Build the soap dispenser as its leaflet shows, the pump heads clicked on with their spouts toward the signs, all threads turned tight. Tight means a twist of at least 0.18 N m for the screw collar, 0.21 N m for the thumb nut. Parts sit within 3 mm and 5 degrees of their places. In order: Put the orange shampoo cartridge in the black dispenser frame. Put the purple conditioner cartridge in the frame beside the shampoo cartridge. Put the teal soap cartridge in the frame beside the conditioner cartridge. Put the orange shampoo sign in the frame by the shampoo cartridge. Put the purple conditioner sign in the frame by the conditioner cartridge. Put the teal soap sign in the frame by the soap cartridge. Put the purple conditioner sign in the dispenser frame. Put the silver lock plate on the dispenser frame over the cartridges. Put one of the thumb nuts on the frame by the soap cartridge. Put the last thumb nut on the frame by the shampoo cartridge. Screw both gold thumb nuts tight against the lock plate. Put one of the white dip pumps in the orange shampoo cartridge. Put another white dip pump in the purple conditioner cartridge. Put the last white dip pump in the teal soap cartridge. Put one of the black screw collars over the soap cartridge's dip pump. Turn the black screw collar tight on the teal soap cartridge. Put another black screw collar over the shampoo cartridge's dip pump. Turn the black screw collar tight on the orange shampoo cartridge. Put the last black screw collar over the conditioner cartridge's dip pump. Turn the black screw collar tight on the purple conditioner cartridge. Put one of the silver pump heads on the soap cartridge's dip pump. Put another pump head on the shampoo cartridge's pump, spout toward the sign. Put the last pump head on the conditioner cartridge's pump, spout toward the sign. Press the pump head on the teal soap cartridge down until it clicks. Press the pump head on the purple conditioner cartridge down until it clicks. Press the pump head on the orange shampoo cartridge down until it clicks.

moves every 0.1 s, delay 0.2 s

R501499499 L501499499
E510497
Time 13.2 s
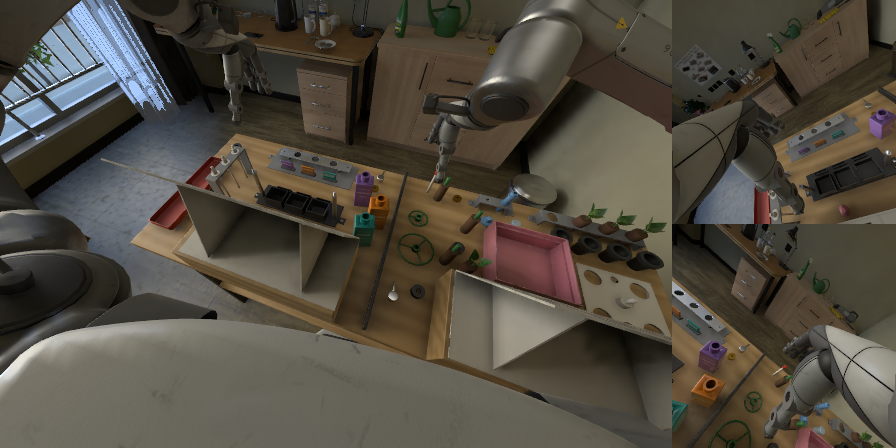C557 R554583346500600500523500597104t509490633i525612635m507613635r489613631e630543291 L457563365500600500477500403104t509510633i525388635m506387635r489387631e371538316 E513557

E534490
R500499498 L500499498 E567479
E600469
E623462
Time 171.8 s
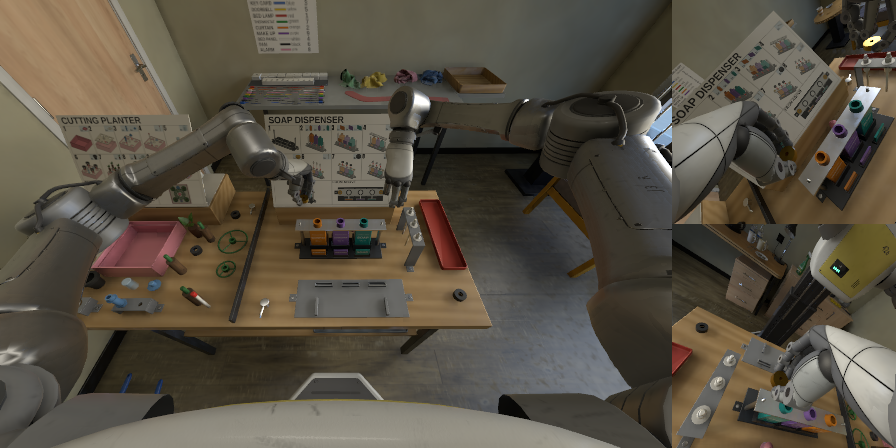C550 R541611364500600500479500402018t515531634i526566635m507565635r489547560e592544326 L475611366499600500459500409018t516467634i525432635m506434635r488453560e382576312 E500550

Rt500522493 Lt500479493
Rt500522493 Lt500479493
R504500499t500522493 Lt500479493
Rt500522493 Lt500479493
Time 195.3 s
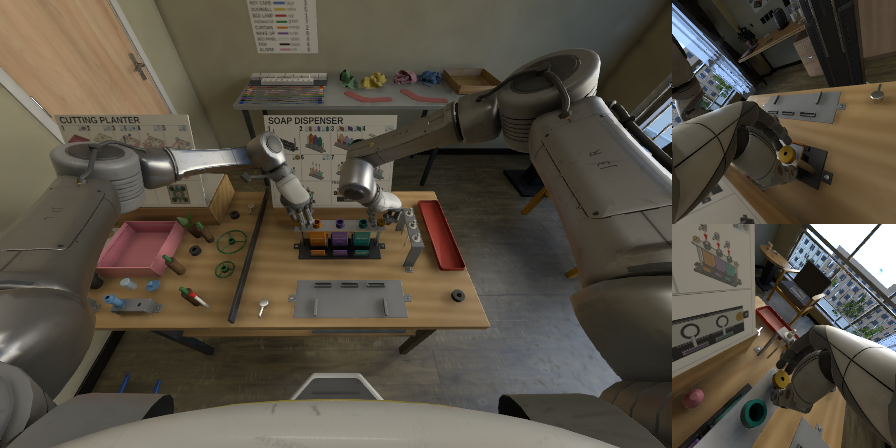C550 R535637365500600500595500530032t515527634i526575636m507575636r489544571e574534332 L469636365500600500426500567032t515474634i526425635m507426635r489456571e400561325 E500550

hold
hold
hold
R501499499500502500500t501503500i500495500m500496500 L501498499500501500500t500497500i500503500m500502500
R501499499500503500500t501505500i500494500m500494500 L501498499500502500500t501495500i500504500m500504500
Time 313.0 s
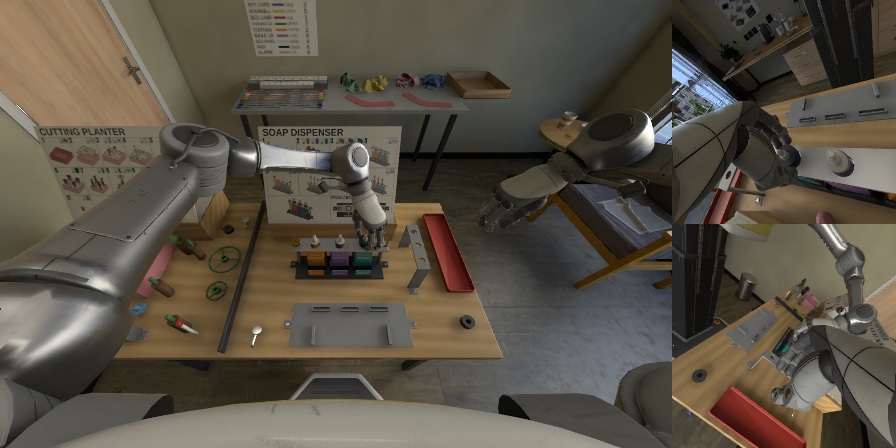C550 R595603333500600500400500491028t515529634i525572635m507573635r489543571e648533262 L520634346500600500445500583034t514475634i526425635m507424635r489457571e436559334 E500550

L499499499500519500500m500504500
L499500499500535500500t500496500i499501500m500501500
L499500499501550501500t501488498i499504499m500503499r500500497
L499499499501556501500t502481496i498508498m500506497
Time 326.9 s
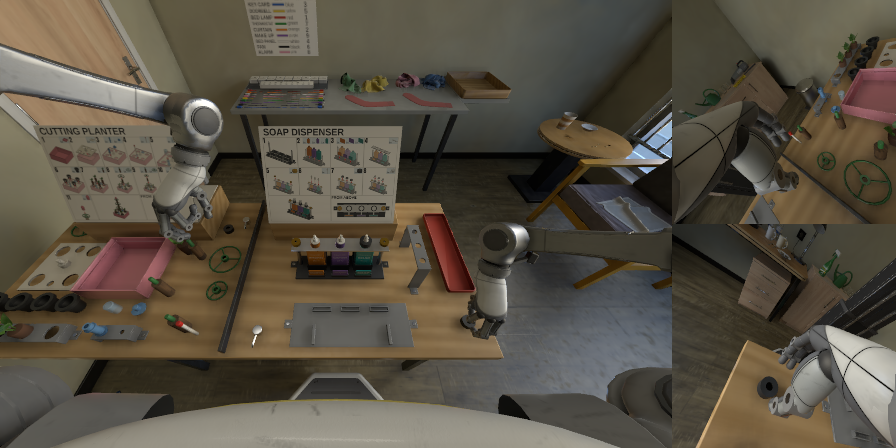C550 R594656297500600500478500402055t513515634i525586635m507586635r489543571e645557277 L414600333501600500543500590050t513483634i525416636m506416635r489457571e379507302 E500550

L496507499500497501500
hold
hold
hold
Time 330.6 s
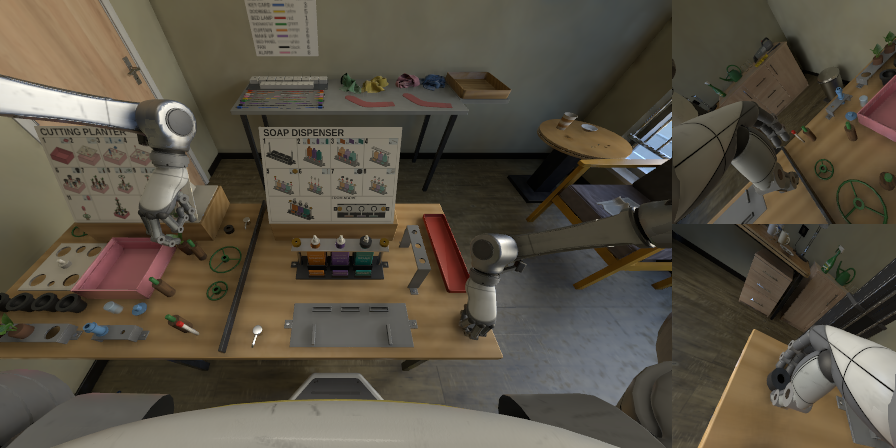C550 R593667297500600500478500402031t514526635i526573636m507572636r489543571e636550293 L407604333500600500523500597050t513483634i525416636m506416635r489457571e373513299 E500550

Rt502521495i499492498m500494497
Rt501516496i499493498r500500497
Rt501515496i499492498r500500497
R499497499t501515496i499491498m499492497r500500497
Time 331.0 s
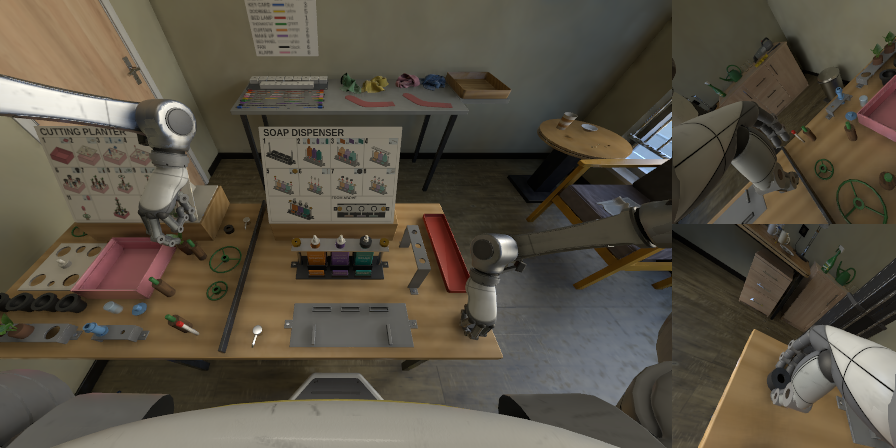C550 R593667297500600500478500402029t515528634i526573635m507572635r489543569e636550293 L407603333500600500523500597050t513483634i525416636m506416635r489457571e373513299 E500550

R498489500500499500500t501516496r500500497
R495479502500496501500t501516496r500501497
R480474507500485501500t501517496r500501497
R463474515500473500500t501518495i498490497m500492497r500501497
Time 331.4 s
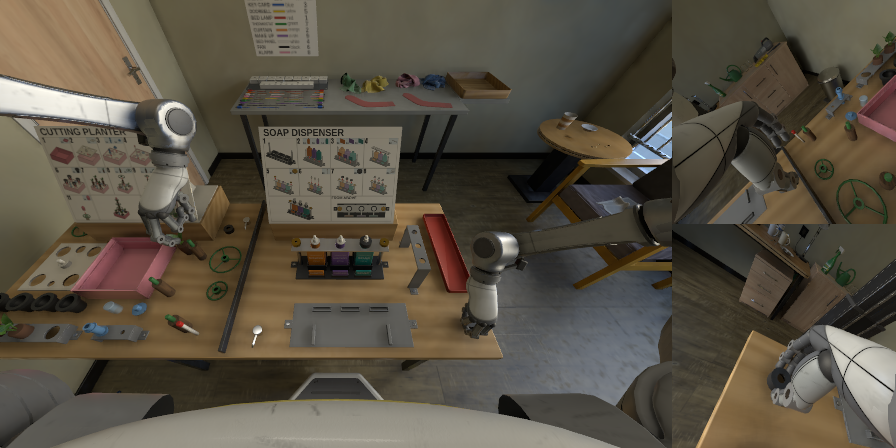C550 R593664298500600500479500402028t515528634i526572636m506571635r489543565e636549293 L407603333500600500523500597050t513483634i525416636m506416635r489457571e373513299 E500550

R453476520500465499500t502520495i498489497m500491497r500501497
R450477521500463499500t502521494e446493552
R450477521500463500500t502520494r500501499e440489549
R450477520500463500500t501520494r500502499e438489543
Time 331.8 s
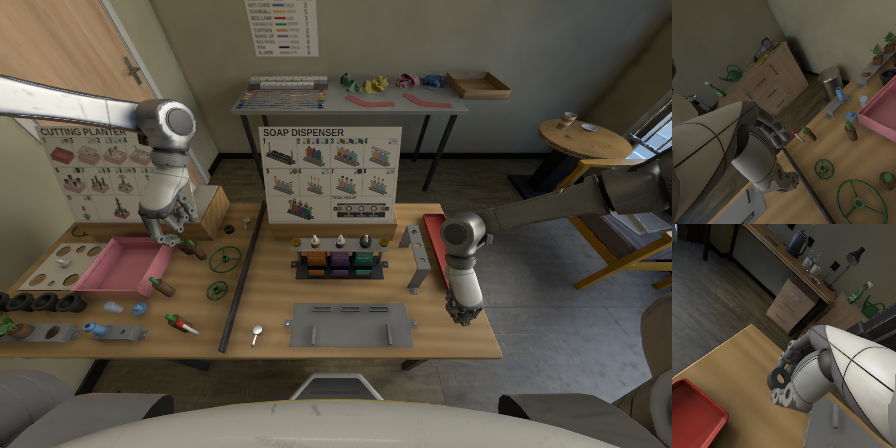C550 R577654305499600500520500402028t515528634i526572635m506571635r489545561e626544305 L407603333500600500523500597050t513483634i525416636m506416635r489457571e373513299 E500550

R451477519500462500500t501520495e439489536
R452478519500463500500t501520495
R451477520500463500500t501520495
R451478520500463500500t501520494
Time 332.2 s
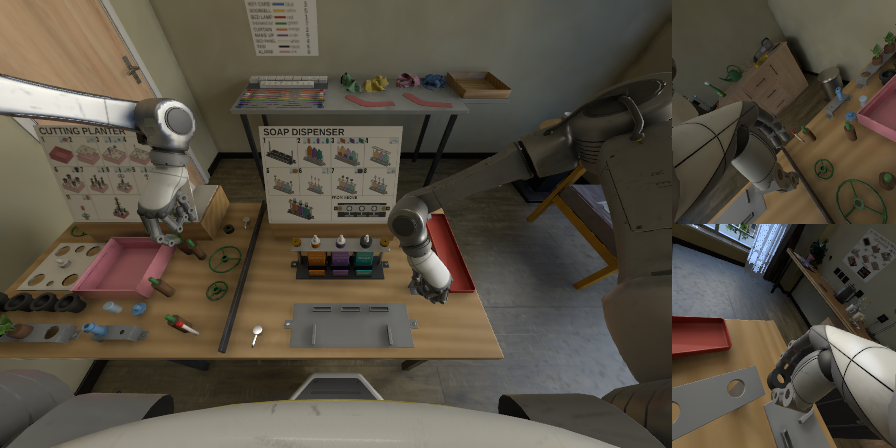C550 R556644314499600500570500428028t515528634i526572635m506571635r489547560e601539323 L407603333500600500523500597050t513483634i525416636m506416635r489457571e373512298 E500550

R451478520501463500500t501520494
R452478520501463500500t501520494
R453477520501463500500t501520495
R453477520501463500500t501520495e453477499
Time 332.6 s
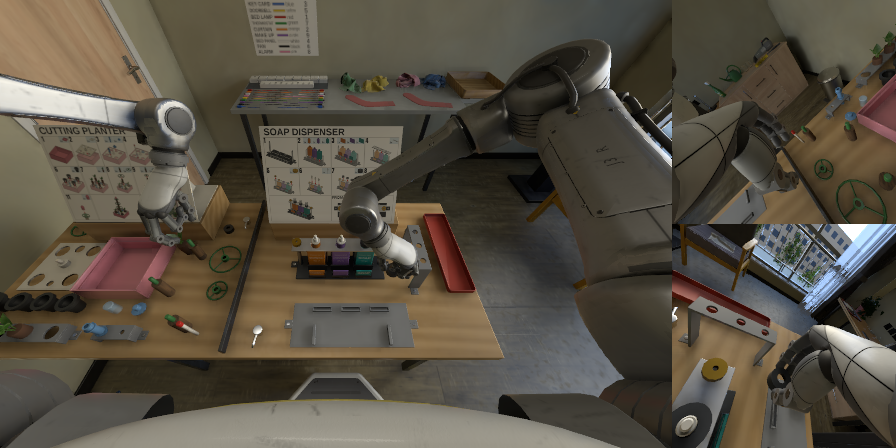C550 R535634323500600499597500476028t515528634i526572635m506571635r489547560e576532331 L407603333500600500523500597050t513483634i525416636m506416635r489457571e373512298 E500550

R453477520501463501500t501520495e459477496
R452477521500462501500t501520494e465478494
R452477521500462501500t501520494
R452478520501463501500t501520494
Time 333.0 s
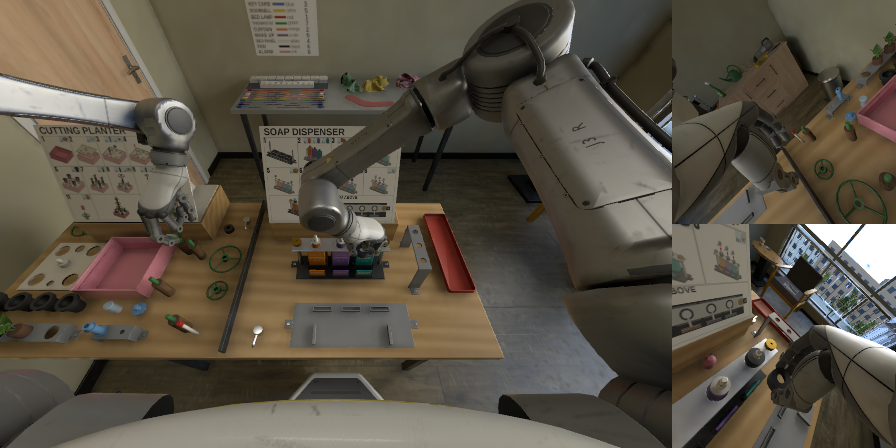C550 R514625332500600499595500532028t515528634i526572635m506571635r489547560e556523331 L408603333501600500523500597050t513483634i525416636m506416635r489457571e373513298 E500550

R453478520501463501500t501520494
R454482520501464501500t501520495
R463499516501471502500t501520495
R476518511501480502500t501520495
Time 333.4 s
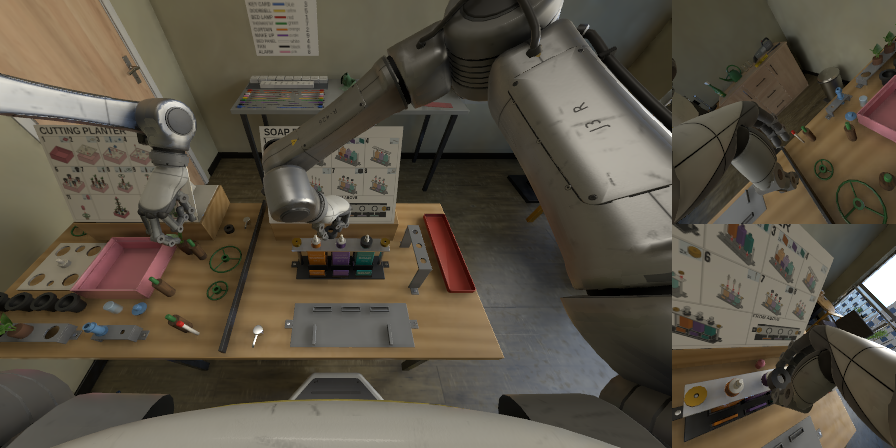C550 R493616342501600499563500577028t515528634i526572635m506571635r489547560e545514328 L408603333501600500523500597050t513483634i525416636m506416635r489457571e374513299 E500550

R489523506500490501500t501520494
R498519502500497501500t500520494
R502511499t500520494
Rt500520494
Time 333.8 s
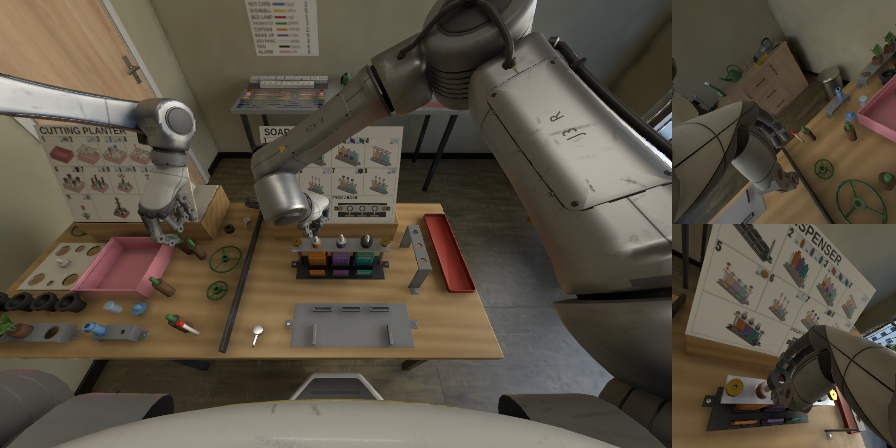C550 R484622346501600499542500591028t515528634i526572635m506571635r489547560e540517328 L408603333501600500523500597050t513483634i525416636m506416635r489457571e374513298 E500550

Rt500520494
Rt500520494
Rt500520495
Rt500520495
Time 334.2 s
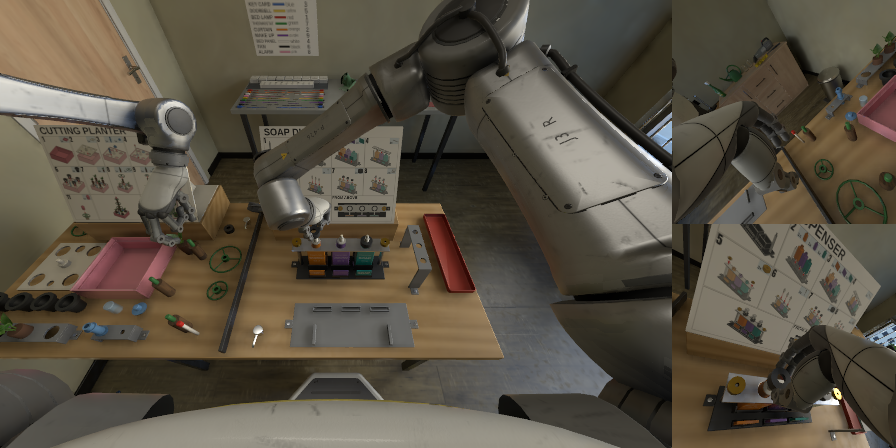C550 R484624346500600500542500591028t515528634i526572635m506571635r489547560e540519329 L408603333501600500523500597050t513483634i525416636m506416635r489457571e374512299 E500550

Rt500520495
Rt500520494
R502499499t500520494
R503499499t500520494
Rt500520494
Rt500520494
